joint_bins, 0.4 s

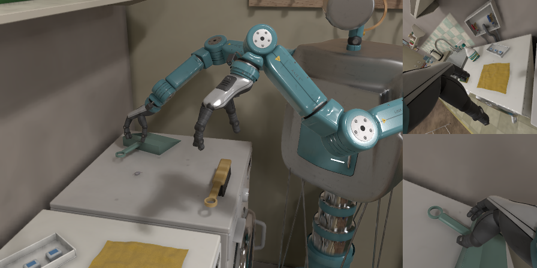R joints 16 93 -36 94 48 -50 101, 422 -640 70, 19 7 -98, 34 -94 0, 54, tips 15 13 124, 21 81 126, 4 81 125. L joints 84 -9 -40 77 21 -113 46, 560 -24 325, 0 0 -100, -100 0 0, 96, tips 15 12 123, 21 -106 124, 4 -106 125. Torso joints 327. Camera 1088 539 665, -59 -70 -40, -76 65 0

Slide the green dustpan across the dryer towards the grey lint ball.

127 119 127 121 120 130 128 111 128 134 128 128 122 128 128 122 128 128 128 128 128 128 128 128 255 128 128 128 128 128 128 128 128 128 128
